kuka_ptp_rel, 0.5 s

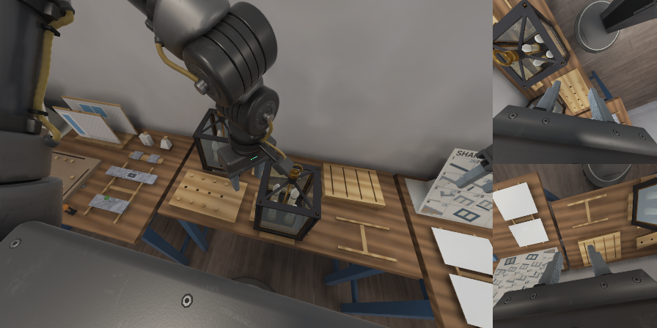R joints 130 54 -133 99 -77 20 -52, 490 -469 382, 0 0 -100, -1 100 0, 48. L joints 130 8 -113 132 -52 20 -101, 360 77 396, 0 0 -100, -73 68 0, 53. Torso joints 930. Base. Head 14 52. Camera 123 18 769, 60 15 -79, 25 -97 0

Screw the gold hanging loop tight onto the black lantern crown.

END
